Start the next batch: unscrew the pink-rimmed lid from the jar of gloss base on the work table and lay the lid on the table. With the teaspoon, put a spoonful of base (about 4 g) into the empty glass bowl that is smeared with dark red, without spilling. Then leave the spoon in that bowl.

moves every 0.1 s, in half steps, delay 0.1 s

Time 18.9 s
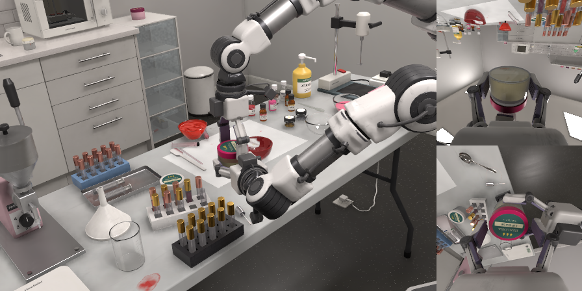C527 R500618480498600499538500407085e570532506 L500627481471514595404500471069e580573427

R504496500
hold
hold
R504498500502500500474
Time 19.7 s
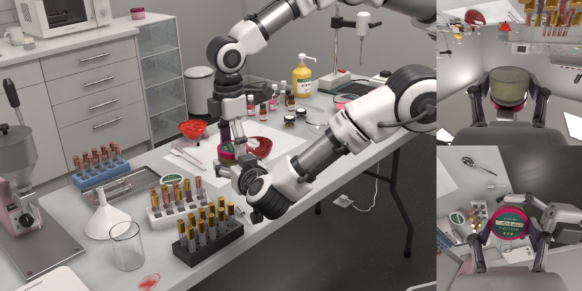C527 R500617481500600500538500407071e570533506 L500627481471514595404500471069e580572427

hold
R504500500500494500500
R504500500500486500500
R504500500498462500500
R504498500498438500500
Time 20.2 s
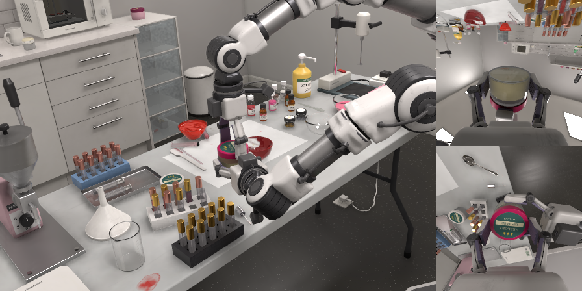C527 R500617481500600501544500410071e570533506 L500627481471514595404500471069e580572427

R504498498498414500500
R504498498498398500500
R504500498498388500500
R504498500498386500500
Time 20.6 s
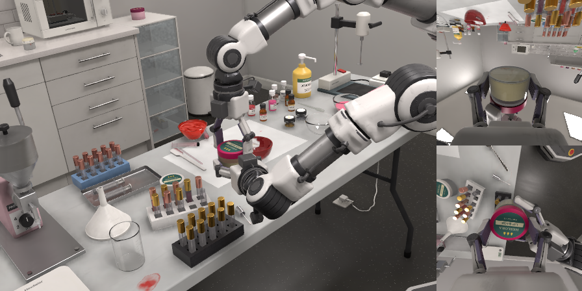C527 R500617481500600500588500453071e570533506 L500627481471514595404500471069e580572427

R504498500498384500500
R504498498498386498500
R506500498500384498500
R506500498498386498500
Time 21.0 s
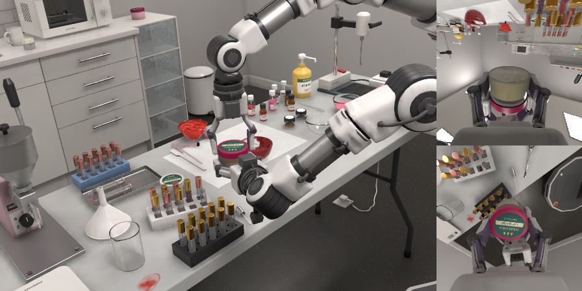C527 R500617481500600500595500532071e570533506 L500627481471514595404500471069e580572427

R506498498498388498500
R506498500498390498500
R506498500498402498500
R506500500498424498500
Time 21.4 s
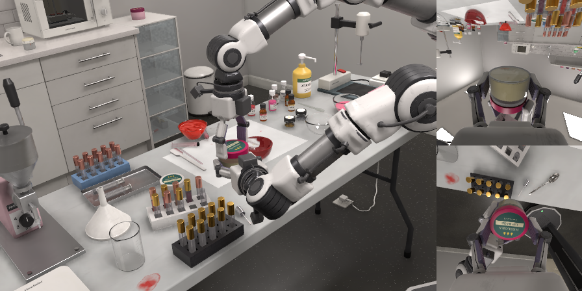C527 R500617481499600500544500590071e570533506 L500627481471514595404500471069e580572427

R506500500500450498500
R506500500500472498500 L502496502500500502521
hold
hold
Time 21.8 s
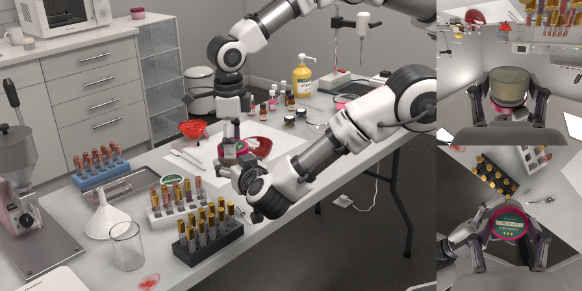C527 R500617480500600500514500599071e570533506 L500627481471514595404500471078e580573427

R502496500
hold
hold
hold
L508498494
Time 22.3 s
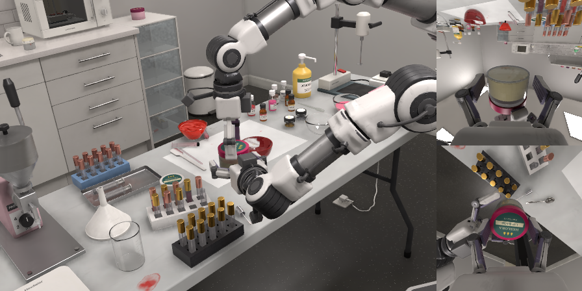C527 R500617480500600500514500599071e570533506 L500627481471514595404499471090e580573427

L510496484
L516492462
R504498504500506500500 L522488440
R504498516500530500500 L530484414
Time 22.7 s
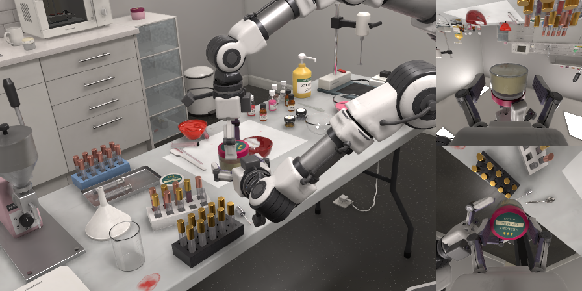C527 R500617481500600500515500599071e570533506 L502626474471514595404499471090e580568423

R506496532500558500500 L534482400
R508496560500586500500 L536480392
R508496582502604500500 L536480392
R508496600502614500500 L536482398
